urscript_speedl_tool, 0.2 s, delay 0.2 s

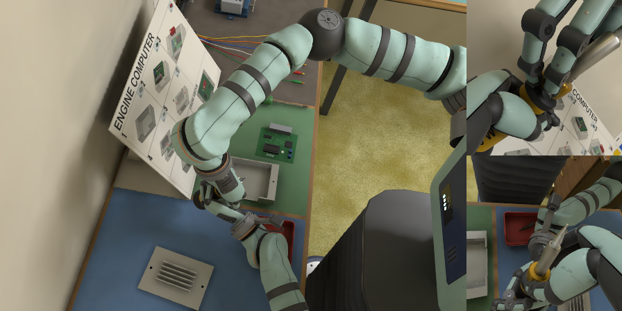R 36 745 363, -8 90 42, 57 39 -73, 21, tips 12 23 104, 18 55 106, 4 57 105. L 10 774 412, -15 -26 96, 97 17 20, 0, tips 12 -43 99, 17 -32 101, 4 -37 102. Base. Camera 1736, 6 86 50, 100 -6 0

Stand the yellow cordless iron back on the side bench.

speedl(in_tool([0.001, -0.004, 0.001, -0.79, -0.01, 1.78]), a=5) # right
rq_move(240) # right
set_thumb([0.000, 0.020, -0.004]) # right
set_index([-0.001, -0.009, -0.005]) # right
set_middle([0.000, -0.007, -0.005]) # right
speedl(in_tool([0.000, 0.002, 0.001, 0.00, 0.00, 0.00]), a=5) # left
rq_move(255) # left
set_thumb([0.000, 0.000, 0.000]) # left
set_index([0.000, 0.000, 0.000]) # left
set_middle([0.000, 0.000, 0.000]) # left
set_base([0.000, 0.000, 0.00])
